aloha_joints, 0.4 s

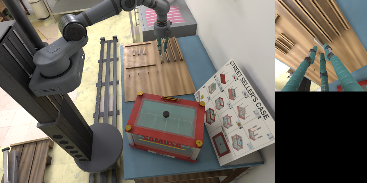R joints -50 25 74 52 -17 64 98, 606 332 99, -1 -1 -100, 100 -1 -1, 30. Torso joints 880. Base. Camera 441 -633 875, -3 63 -77, 99 -8 -10
[-0.875, 0.434, 1.287, 0.913, -0.304, 1.113, 1.717, 0.24, 0.880, 0.000, 0.000, 0.000]

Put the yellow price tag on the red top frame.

[-0.876, 0.434, 1.287, 0.913, -0.302, 1.112, 1.716, 0.24, 0.880, 0.000, 0.013, 0.000]
